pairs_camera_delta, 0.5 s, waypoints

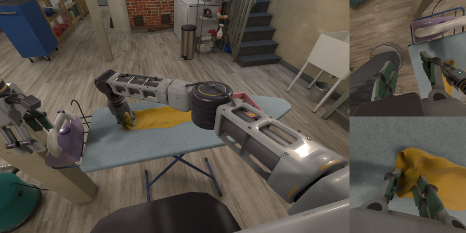R -230 26 742, 10 69 72, 96 -26 12, 42. L -382 56 417, 0 70 72, -26 -69 67, 70. Camera 1447, 0 -70 -71

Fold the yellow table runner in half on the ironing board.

R: position x=-4 y=-23 z=-20 rotation rx=-0.6 ry=+0.0 rz=+1.6 grip=+23 | L: position x=+0 y=-1 z=+0 rotation rx=-0.5 ry=-0.1 rz=-0.1 grip=+1
